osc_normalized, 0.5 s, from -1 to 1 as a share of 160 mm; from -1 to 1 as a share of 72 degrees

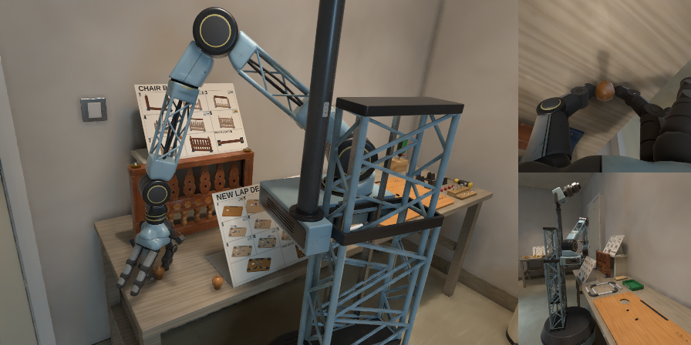R 229 538 774, -1 0 -100, -62 79 1, 32, tips 0 -28 176, 30 124 158, 0 27 178, -30 121 160. Base. Camera -725 641 1469, 85 -38 -35, -39 -92 6

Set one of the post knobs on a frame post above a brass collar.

[0.041, 0.009, 0.226, 0.000, 0.000, 0.056, 0.81, 0.000, 0.061, -0.021, 0.000, -0.077, 0.063, 0.000, -0.073, -0.031, 0.000, -0.088, 0.071, 0.000, 0.000, 0.000]
